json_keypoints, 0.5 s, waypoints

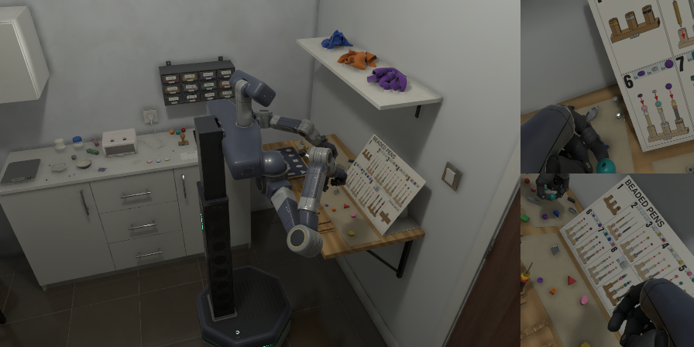R 321 -231 1122, 0 0 -100, 87 50 0, 12, tips 18 28 106, 17 66 108, 6 43 74, -10 40 66, -21 39 60. L 503 145 975, 6 -23 -97, -97 -23 0, 6, tips 18 -31 106, 18 -61 108, 7 -44 68, -10 -41 61, -22 -41 55. Base. Camera -297 -1358 2062, 23 79 -57, 96 -28 0
{"right": {"points": [321.1, -230.8, 1242.3, 306.8, -238.7, 1122.3, 334.8, -222.6, 1122.3], "thumb": [17.8, 27.5, 106.4], "index": [17.3, 66.5, 107.5], "middle": [6.1, 43.1, 73.6], "ring": [-9.7, 39.8, 65.9], "little": [-21.0, 38.7, 59.8]}, "left": {"points": [495.7, 173.5, 1092.0, 489.7, 142.5, 975.5, 515.4, 148.5, 975.5], "thumb": [17.8, -30.9, 105.9], "index": [17.9, -60.8, 107.9], "middle": [6.7, -43.6, 68.1], "ring": [-9.8, -41.2, 61.0], "little": [-21.6, -40.5, 55.4]}, "base": [0.0, 0.0, 0.000]}

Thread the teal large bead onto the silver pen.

{"right": {"points": [321.1, -230.9, 1242.6, 306.9, -238.7, 1122.7, 334.8, -222.6, 1122.6], "thumb": [17.8, 28.5, 107.3], "index": [17.3, 66.0, 107.3], "middle": [6.1, 43.5, 73.1], "ring": [-9.8, 39.8, 65.8], "little": [-20.8, 38.6, 59.9]}, "left": {"points": [422.4, 87.0, 1126.0, 407.2, 59.5, 1009.6, 430.9, 57.0, 1009.6], "thumb": [17.7, -32.0, 105.0], "index": [18.0, -58.0, 106.7], "middle": [6.6, -43.5, 68.8], "ring": [-10.0, -40.8, 61.8], "little": [-21.3, -40.5, 55.3]}, "base": [0.1, -0.1, 0.000]}
